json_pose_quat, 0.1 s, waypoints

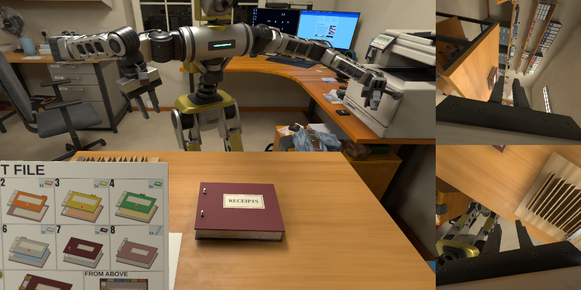R 272 -334 1015, -1 19 -98, 28 -94 -18, 31. L 515 417 988, 58 -80 -11, 3 -11 99, 19. Base. Camera 954 -458 1327, -74 39 -55, 46 89 1
{"right": {"position": [0.272, -0.334, 1.015], "rotation": [0.094, -0.985, -0.143, -0.008], "gripper": 0.031}, "left": {"position": [0.515, 0.417, 0.988], "rotation": [0.631, 0.712, 0.214, 0.220], "gripper": 0.019}, "base": [0.000, 0.000, 0.000]}

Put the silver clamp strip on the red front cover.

{"right": {"position": [0.246, -0.405, 0.984], "rotation": [0.093, -0.993, -0.049, 0.049]}, "left": {"position": [0.515, 0.418, 0.989], "rotation": [0.636, 0.708, 0.215, 0.220]}}
